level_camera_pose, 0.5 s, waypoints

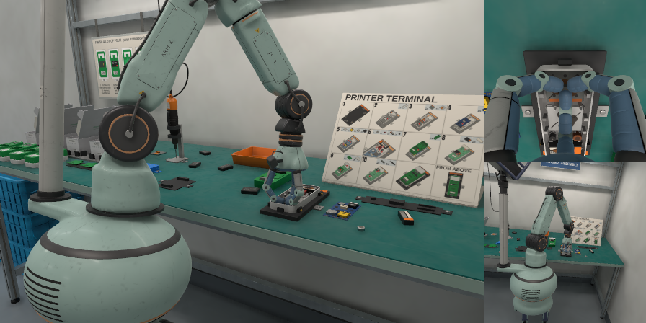R 98 352 896, -10 98 -15, -45 9 89, 7, tips 0 -12 133, 10 6 133, -9 6 133. Base. Camera 1172, -1 25 97, 100 4 0
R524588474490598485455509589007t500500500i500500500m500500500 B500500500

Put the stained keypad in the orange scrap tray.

R524582474490598485455509589000t500504498i495497497m506497495
